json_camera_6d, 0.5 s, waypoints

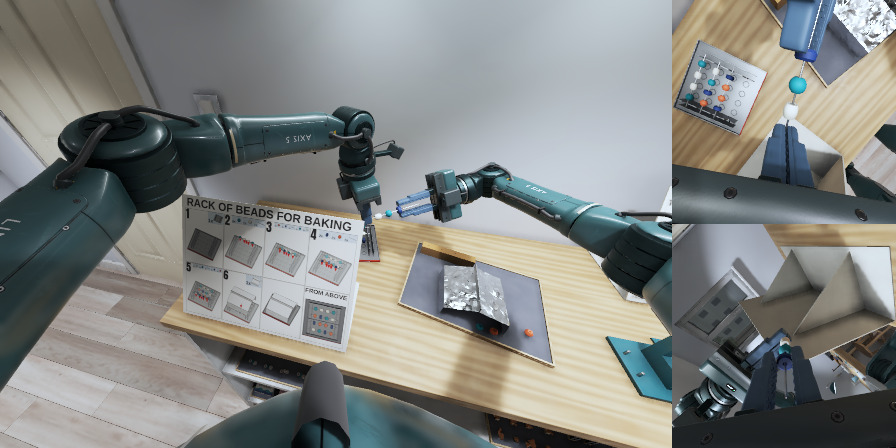R 156 -37 558, -95 30 1, 29 93 23, 17. L 69 -14 548, 21 71 67, 20 64 -74, 1. Base. Camera 575, 0 -76 -65
{"right": {"position": [0.156, -0.037, 0.558], "rotation": [-0.058, -0.219, 0.974, 0.291, 0.929, 0.226], "gripper": 0.017}, "left": {"position": [0.069, -0.014, 0.548], "rotation": [0.958, -0.287, 0.008, 0.199, 0.644, -0.739], "gripper": 0.001}, "base": [0.000, 0.000, 0.000]}

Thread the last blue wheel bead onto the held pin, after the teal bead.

{"right": {"position": [0.156, -0.037, 0.557], "rotation": [-0.058, -0.219, 0.974, 0.291, 0.929, 0.227], "gripper": 0.032}, "left": {"position": [0.069, -0.014, 0.548], "rotation": [0.958, -0.288, 0.009, 0.200, 0.644, -0.739], "gripper": 0.000}, "base": [0.000, 0.000, 0.000]}
